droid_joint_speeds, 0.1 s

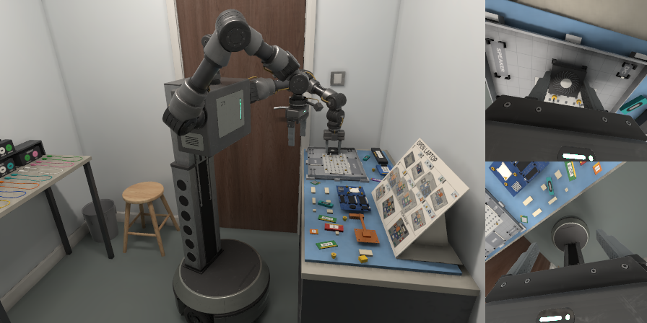R joints 145 -2 -133 107 -33 42 -161, 455 -41 1108, 0 0 -100, 0 -100 0, 110. L joints 100 67 -122 93 -67 3 -135, 453 542 840, 0 0 -100, 94 34 0, 55. Torso joints 715. Base. Camera 849 -1109 1509, -47 78 -40, 86 50 -4

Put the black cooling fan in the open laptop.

[0.00, 0.00, 0.00, 0.01, 0.00, 0.00, 0.00, 0.00, -0.06, 0.01, -0.01, -0.04, 0.06, -0.01, -0.04, 0.54, 0.000, 0.000, 0.000, 0.00]
